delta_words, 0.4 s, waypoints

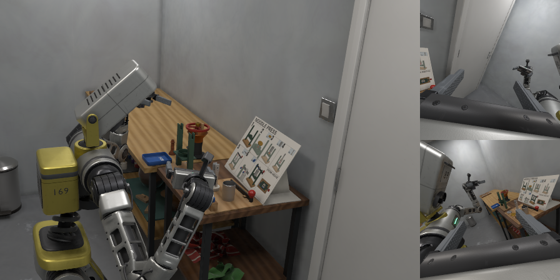R -26 550 1248, -17 7 98, 98 15 16, 110. L -166 484 1700, 80 7 -60, -58 -16 -80, 110. Base. Camera 1746, 2 34 94, 100 -7 0

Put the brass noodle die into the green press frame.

R away 1 tipaway 0 L left 1 away 1 B500500430
